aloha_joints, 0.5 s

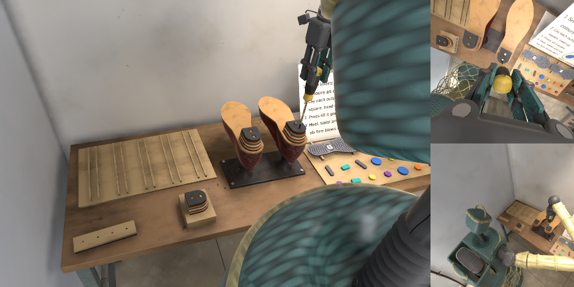R joints 116 70 90 119 -69 -107 -127, 568 -358 401, 0 0 -100, -1 -100 0, 30. Torso joints 639. Base. Camera 2 204 822, 66 -32 -67, -41 -91 3
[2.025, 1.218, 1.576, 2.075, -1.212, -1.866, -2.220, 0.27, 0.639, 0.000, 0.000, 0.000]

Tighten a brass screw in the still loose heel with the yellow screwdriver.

[2.054, 1.225, 1.522, 2.082, -1.217, -1.839, -1.736, 0.00, 0.638, 0.000, 0.000, 0.000]
